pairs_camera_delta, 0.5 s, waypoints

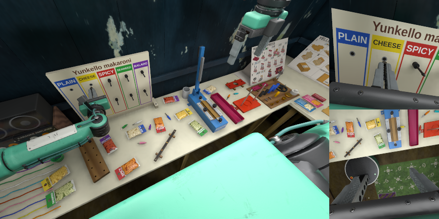R 265 -176 440, -1 63 77, 90 -33 28, 110. L -342 -84 636, -44 -70 57, 90 -33 28, 4. Base. Camera 747, 1 -63 -78

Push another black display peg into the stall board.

R: position x=+0 y=+0 z=+1 rotation rx=+0.0 ry=+0.0 rz=+0.1 | L: position x=-10 y=-18 z=+15 grip=-4 | base forward=+0 left=+0 turn_left=+0.0
